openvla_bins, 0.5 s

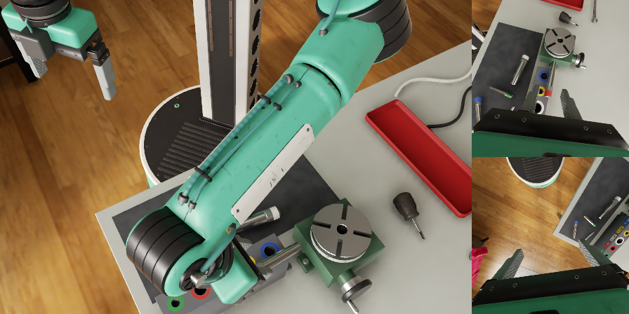R -239 -116 680, -1 57 82, 93 31 -21, 110. L 25 149 667, 45 23 86, 55 68 -48, 42. Camera 785, 0 -57 -82

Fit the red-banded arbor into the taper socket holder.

128 128 128 128 128 128 255 129 132 134 132 135 130 104
